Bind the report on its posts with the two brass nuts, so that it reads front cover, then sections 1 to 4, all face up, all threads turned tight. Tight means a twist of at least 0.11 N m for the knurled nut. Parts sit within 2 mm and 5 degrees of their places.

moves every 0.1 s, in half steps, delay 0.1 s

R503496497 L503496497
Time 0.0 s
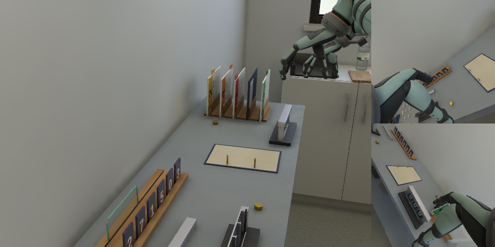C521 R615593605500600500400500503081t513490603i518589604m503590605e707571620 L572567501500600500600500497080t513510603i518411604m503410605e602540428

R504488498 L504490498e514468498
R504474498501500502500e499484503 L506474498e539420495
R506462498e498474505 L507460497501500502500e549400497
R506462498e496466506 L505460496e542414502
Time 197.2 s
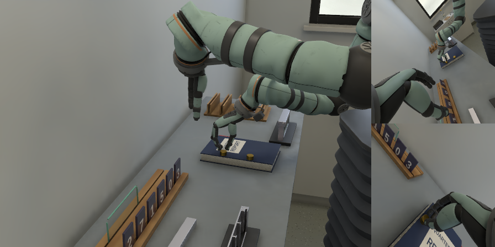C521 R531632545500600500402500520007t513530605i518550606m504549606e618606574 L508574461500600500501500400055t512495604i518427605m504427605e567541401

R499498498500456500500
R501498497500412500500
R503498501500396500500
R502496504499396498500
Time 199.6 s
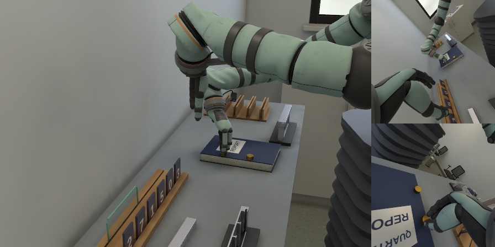C521 R530633544499600499508499400008t512528605i517546604m503550605e592582594 L508574461500600500501500400055t512495604i518427605m504427605e566541401

R503532507500580500500i501507503
R503532507499564498500t501504499i501509503
R505532507501548497500i501510503
R507532506501536497500t502505500i501511504
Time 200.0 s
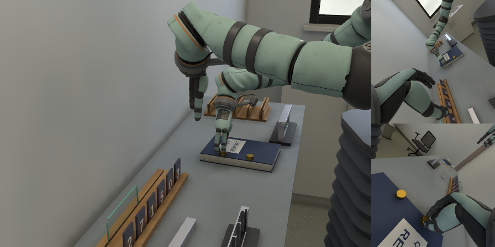C521 R530633544499600499458499409007t511528604i518545604m503549605e602586599 L508574461500600500501500400055t512495604i518427605m504427605e566541401

R506532504501522497500i501512504
R506532504502512499500i501513504
R506532504504506498500t503505499
R506532504503502497500t504505499i501515504
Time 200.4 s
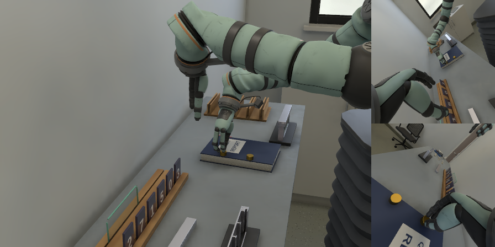C521 R530633544499600499448498415005t511529605i517545604m503549605e604587600 L508574461500600500501500400055t512495604i518427605m504427605e566541401

hold
Ri501516504
Rt504504499i501517504
hold
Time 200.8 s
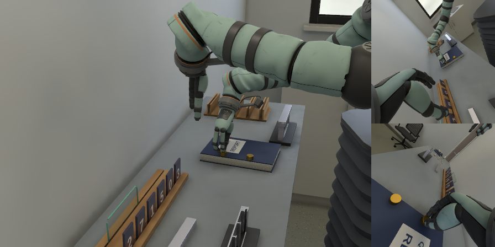C521 R530633544499600499448498415005t512529605i517545605m503549605e604586600 L508574461500600500501500400055t512495604i518427605m504427605e566541401

Ri501518503
Rt504504498i502519503
Ri502519503
Ri502519504
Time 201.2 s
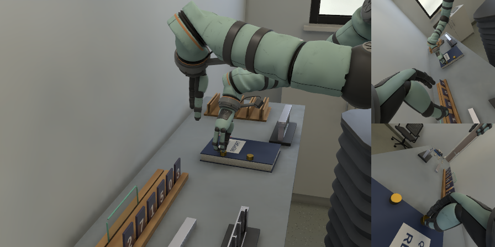C521 R530633545499600499448498415005t513530604i517547604m503549605e604587600 L508574461500600500501500400055t512495604i518427605m504427605e566541401

Rt504503499i502519504
Ri502520504
hold
Rt504503500
Ri502521505
hold
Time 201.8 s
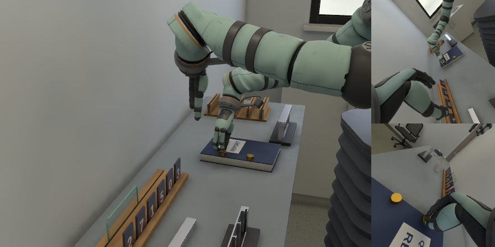C521 R530633545499600499448498415005t513530604i518547604m503549605e604586600 L508574461500600500501500400055t512495604i518427605m504427605e566541401

R504532500503504497500t503502500i502522504
R504532500503516497500i503523503
R504530500503526497500i503524503
R504528500503522497500
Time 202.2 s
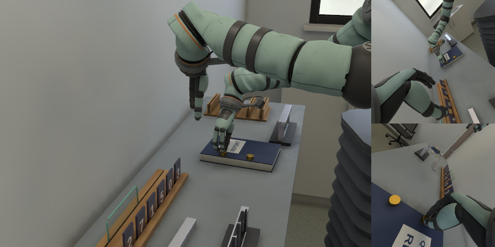C521 R530633545499600499439498421005t515530604i518547605m503549605e606587600 L508574461500600500501500400055t512495604i518427605m504427605e566541401

R504530498501514497500t501501500i503524504
Rt500501500i503524503
Ri503525503
R504530498i503526503
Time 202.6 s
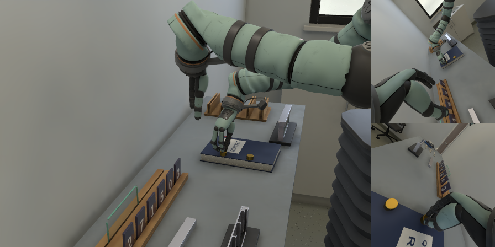C521 R530633545499600498434498425005t514531605i518547605m503549605e607588600 L508574461500600500501500400055t512495604i518427605m504427605e566541401

Rt499500499
hold
Ri503526503
Rt499499500
Ri503527503
hold
hold
Ri503528503
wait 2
Ri503529502
